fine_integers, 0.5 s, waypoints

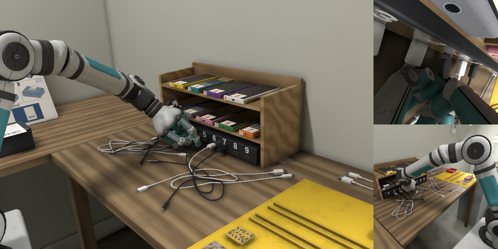R 673 120 17, 54 -47 -70, -38 -88 29, 2, tips 0 0 138, -21 7 90, 6 12 148, 13 4 115, 9 -7 116. Base. Camera 159 -779 459, 45 82 -34, 86 -50 -7
67264,11959,1746,25403,-3753,9081,231,0,-39,13786,-2082,722,9048,616,1214,14800,1279,423,11529,881,-688,11603,0,0,0

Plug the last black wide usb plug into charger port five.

67443,11947,2048,26765,-4509,8835,0,0,67,13789,-1997,666,9302,592,820,14646,1180,33,11124,1103,-367,11176,-9,-1,0
